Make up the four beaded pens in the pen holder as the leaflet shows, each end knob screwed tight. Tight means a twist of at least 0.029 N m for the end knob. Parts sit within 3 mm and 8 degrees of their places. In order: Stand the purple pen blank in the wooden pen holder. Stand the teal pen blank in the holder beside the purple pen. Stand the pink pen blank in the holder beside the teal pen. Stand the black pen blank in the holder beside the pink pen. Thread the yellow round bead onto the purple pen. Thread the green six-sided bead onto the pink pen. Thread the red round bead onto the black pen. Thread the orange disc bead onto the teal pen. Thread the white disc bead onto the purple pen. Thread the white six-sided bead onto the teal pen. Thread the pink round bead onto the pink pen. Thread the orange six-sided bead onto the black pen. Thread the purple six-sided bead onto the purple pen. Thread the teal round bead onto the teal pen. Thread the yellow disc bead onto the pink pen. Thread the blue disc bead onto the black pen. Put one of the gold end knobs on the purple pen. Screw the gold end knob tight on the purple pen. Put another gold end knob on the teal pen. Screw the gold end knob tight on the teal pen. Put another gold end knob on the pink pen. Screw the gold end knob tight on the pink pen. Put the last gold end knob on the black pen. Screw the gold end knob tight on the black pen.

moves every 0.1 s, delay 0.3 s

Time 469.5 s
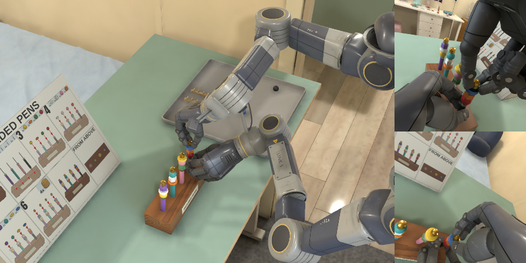C544 R495739486500600498433501574007t515536625i523557625m506558625r490541561l478540555e547691537 L495757486431558544554500584005t515463624i521445625m504442625r488448622l473448609e553742411

R503501502500447499500m500503500
R503500501500444499500t500498500
R502500499500444500500r500500501l500500501
R501500499500445500500r500500502l500500502e539504537
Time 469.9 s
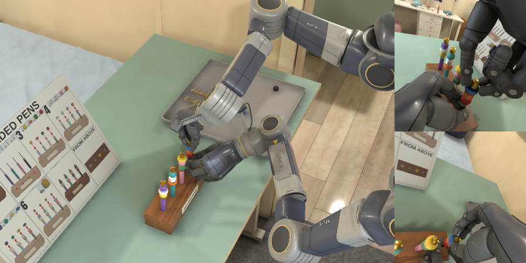C544 R495739485500600499440501580012t514533625i524560625m506560625r490541561l478540555e545676534 L495756486431557544554500584005t515463624i521445625m504443625r488448622l473448609e553742411

R501500499500451500500t501500500r500499503
R501500499499457500500r500499503l500500502e527504521
R500500499499460500500r500499503l500500502
R499499500499462501500
